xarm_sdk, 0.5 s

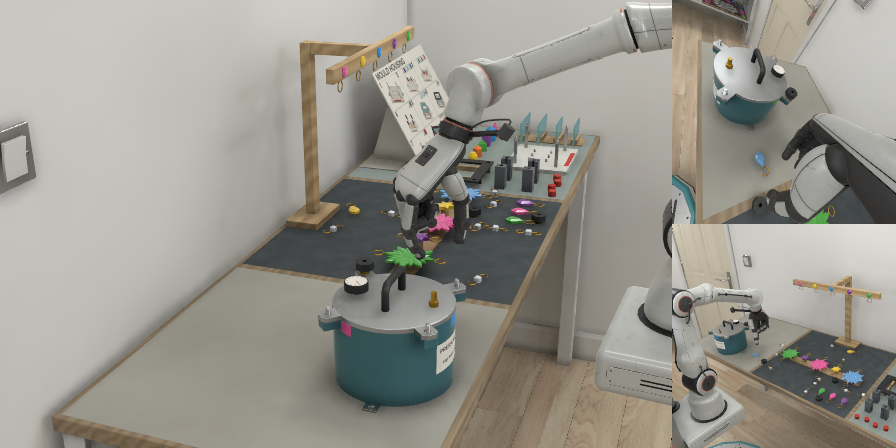R 489 138 134, -14 -14 -98, 64 74 -20, 36, tips 21 27 176, 21 107 178, 9 61 105, -14 57 94, -30 55 85. Base. Camera -49 1576 790, 43 -82 -37, -89 -45 -3
arm.set_servo_cartesian([489.1, 137.8, 133.9, -168.6, -0.6, 139.1])
arm.set_gripper_position(228)
arm.move_thumb(20.9, 26.6, 176.4)
arm.move_index(21.0, 107.4, 177.5)
arm.move_middle(8.8, 61.4, 105.3)
arm.move_ring(-14.1, 57.5, 94.0)
arm.move_little(-29.9, 55.2, 84.6)
base.move(0.0, 0.0, 0.0)

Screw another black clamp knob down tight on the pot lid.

arm.set_servo_cartesian([474.6, 86.2, 86.3, -179.5, -0.1, 149.0])
arm.move_thumb(20.8, 26.6, 176.8)
arm.move_index(20.9, 107.1, 177.5)
arm.move_middle(8.7, 61.4, 105.6)
arm.move_ring(-14.2, 57.6, 93.7)
arm.move_little(-29.5, 55.2, 84.5)
base.move(0.0, 0.2, 0.0)
